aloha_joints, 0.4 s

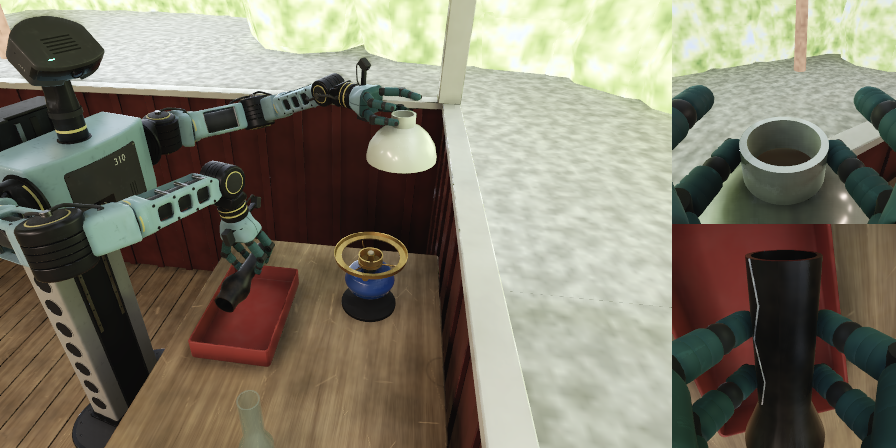R joints 102 17 -96 96 -84 78 -103, 458 28 978, 12 12 -99, 99 2 12, 28, tips 19 -22 130, 19 23 131, -19 23 131, -19 -22 131. L joints 88 59 -64 84 -101 24 -84, 711 297 1277, 94 -35 0, -35 -94 0, 78, tips 19 47 131, 19 -47 131, -19 -32 132, -19 32 132. Torso joints 666. Base. Camera 930 -636 1600, -31 78 -55, 93 37 0
[1.531, 1.032, -1.119, 1.459, -1.761, 0.415, -1.460, 0.70, 0.019, 0.047, 0.131, 0.019, -0.047, 0.131, -0.019, -0.032, 0.132, -0.019, 0.032, 0.132, 1.789, 0.299, -1.676, 1.667, -1.460, 1.370, -1.805, 0.25, 0.019, -0.022, 0.130, 0.019, 0.023, 0.131, -0.019, 0.023, 0.131, -0.019, -0.022, 0.131, 0.666, 0.000, 0.000, 0.000]

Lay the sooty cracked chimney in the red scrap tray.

[1.532, 1.032, -1.119, 1.463, -1.766, 0.415, -1.455, 0.69, 0.019, 0.047, 0.131, 0.019, -0.047, 0.131, -0.019, -0.021, 0.131, -0.019, 0.021, 0.130, 1.724, 0.135, -1.758, 1.546, -1.419, 1.497, -1.886, 0.12, 0.019, -0.009, 0.126, 0.019, 0.003, 0.123, -0.019, 0.003, 0.123, -0.019, -0.003, 0.123, 0.666, 0.000, 0.000, 0.000]
